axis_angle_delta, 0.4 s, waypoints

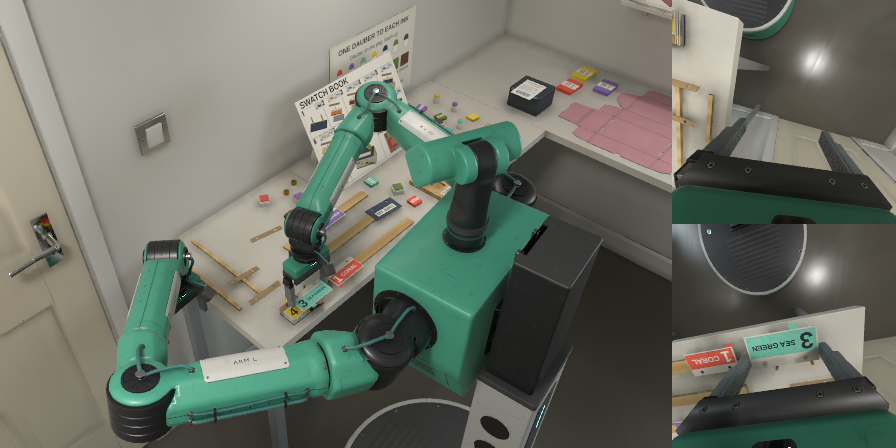R 407 51 873, -1 0 -100, 11 99 0, 99. L 542 321 914, 0 -1 -100, -1 100 -1, 106. Base. Camera -286 839 2055, 45 -58 -68, -79 -61 0

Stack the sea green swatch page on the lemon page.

right position: -0.3 0.6 -0.1; rotation: -0.78 0.25 -0.58 0.3; gripper: 9.7
left position: 0.0 -0.1 0.0
base: 0.0 0.0 0.0
